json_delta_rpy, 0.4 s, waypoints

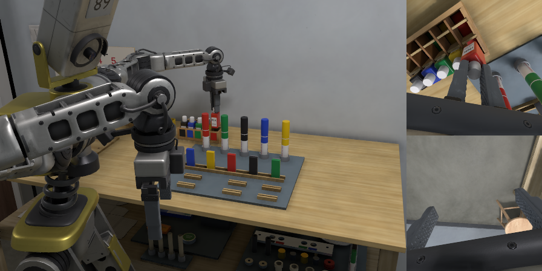R 301 -364 1127, 0 0 -100, 0 100 0, 110. L 359 637 962, 0 -1 -100, 47 -88 1, 18. Base. Camera 423 -987 1524, -7 92 -38, 100 6 -4

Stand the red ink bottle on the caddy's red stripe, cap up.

{"right": {"position": {"x": -0.6, "y": -0.3, "z": -0.5}}, "left": {"position": {"x": -0.3, "y": 0.4, "z": -10.8}, "grip": 0.09}, "base": {"forward": 0.1, "left": 0.0, "turn_left": 0.0}}
